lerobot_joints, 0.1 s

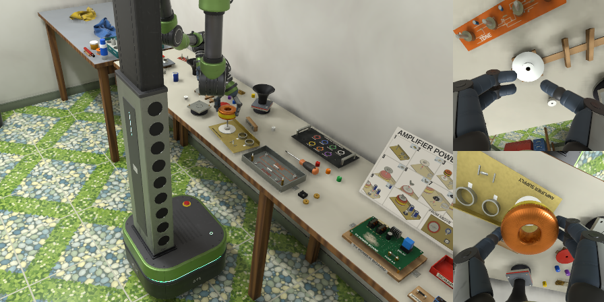R joints -55 -9 94 -36 -104 -65, 295 -26 114, 0 -1 -100, -46 89 -1, 79, tips 0 -48 145, 12 49 147, -12 49 147. L joints 33 7 68 22 -108 34, 390 380 63, 0 1 -100, -39 -92 -1, 34, tips 0 26 129, 12 -25 130, -12 -25 130. Torso joints 839. Base. Camera -698 -1436 1101, 47 67 -58, 83 -55 4
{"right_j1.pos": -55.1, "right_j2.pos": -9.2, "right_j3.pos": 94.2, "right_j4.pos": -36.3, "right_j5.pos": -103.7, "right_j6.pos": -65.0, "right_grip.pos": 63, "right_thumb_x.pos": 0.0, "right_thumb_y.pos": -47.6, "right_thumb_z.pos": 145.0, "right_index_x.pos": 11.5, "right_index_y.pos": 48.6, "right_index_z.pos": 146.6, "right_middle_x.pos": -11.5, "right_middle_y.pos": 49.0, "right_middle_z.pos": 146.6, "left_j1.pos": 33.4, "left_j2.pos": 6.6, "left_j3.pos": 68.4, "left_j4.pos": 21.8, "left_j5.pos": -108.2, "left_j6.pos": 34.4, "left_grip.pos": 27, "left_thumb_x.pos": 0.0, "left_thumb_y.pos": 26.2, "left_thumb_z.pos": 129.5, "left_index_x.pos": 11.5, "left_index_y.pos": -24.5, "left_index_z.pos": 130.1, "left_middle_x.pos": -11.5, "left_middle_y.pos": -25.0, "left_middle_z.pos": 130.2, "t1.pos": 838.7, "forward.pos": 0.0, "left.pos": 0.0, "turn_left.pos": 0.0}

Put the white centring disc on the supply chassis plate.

{"right_j1.pos": -55.1, "right_j2.pos": -9.0, "right_j3.pos": 94.0, "right_j4.pos": -36.0, "right_j5.pos": -103.6, "right_j6.pos": -65.0, "right_grip.pos": 51, "right_thumb_x.pos": 0.0, "right_thumb_y.pos": -7.6, "right_thumb_z.pos": 135.7, "right_index_x.pos": 11.5, "right_index_y.pos": 15.6, "right_index_z.pos": 141.7, "right_middle_x.pos": -11.5, "right_middle_y.pos": 15.4, "right_middle_z.pos": 141.6, "left_j1.pos": 33.5, "left_j2.pos": 6.6, "left_j3.pos": 68.4, "left_j4.pos": 21.8, "left_j5.pos": -108.2, "left_j6.pos": 34.3, "left_grip.pos": 27, "left_thumb_x.pos": 0.0, "left_thumb_y.pos": 25.8, "left_thumb_z.pos": 129.7, "left_index_x.pos": 11.5, "left_index_y.pos": -24.7, "left_index_z.pos": 130.1, "left_middle_x.pos": -11.5, "left_middle_y.pos": -25.0, "left_middle_z.pos": 130.2, "t1.pos": 839.1, "forward.pos": 0.0, "left.pos": -0.1, "turn_left.pos": 0.0}
